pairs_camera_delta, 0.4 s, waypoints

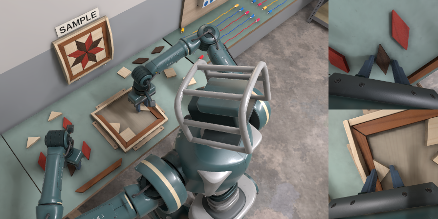R -96 -13 1219, -6 54 84, -73 55 -40, 33. L -352 208 1068, -6 54 84, 95 30 -12, 46. Base. Camera 1051, 6 -54 -84

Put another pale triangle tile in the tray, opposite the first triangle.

R: position x=+0 y=+0 z=+0 grip=+15 | L: position x=+0 y=+0 z=+0 grip=-20 | base forward=+0 left=+0 turn_left=+0.0
